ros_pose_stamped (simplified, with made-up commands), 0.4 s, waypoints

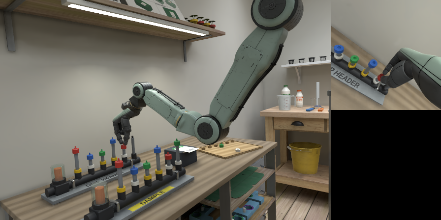R 724 -143 145, 4 -1 -100, 96 -28 4, 0, tips 20 43 148, 22 69 150, 8 53 89, -14 48 79. Base. Camera 102 762 378, 40 -91 -10, -92 -40 -6
pose: {position: {x: 0.7237, y: -0.1427, z: 0.1450}, orientation: {x: 0.799, y: 0.601, z: 0.011, w: 0.015}}
gripper: {position: 0.0000}
thumb: {thumb_x: 0.0196, thumb_y: 0.0431, thumb_z: 0.1484}
index: {index_x: 0.0216, index_y: 0.0685, index_z: 0.1501}
middle: {middle_x: 0.0078, middle_y: 0.0527, middle_z: 0.0893}
ring: {ring_x: -0.0138, ring_y: 0.0485, ring_z: 0.0793}
base: {forward: 0.0000, left: 0.0000, turn_left: 0.000}

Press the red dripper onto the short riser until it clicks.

pose: {position: {x: 0.7238, y: -0.1425, z: 0.1353}, orientation: {x: 0.799, y: 0.601, z: 0.011, w: 0.015}}
thumb: {thumb_x: 0.0195, thumb_y: 0.0433, thumb_z: 0.1487}
index: {index_x: 0.0214, index_y: 0.0688, index_z: 0.1506}
middle: {middle_x: 0.0078, middle_y: 0.0527, middle_z: 0.0895}
ring: {ring_x: -0.0138, ring_y: 0.0480, ring_z: 0.0792}
base: {forward: 0.0001, left: 0.0000, turn_left: 0.000}
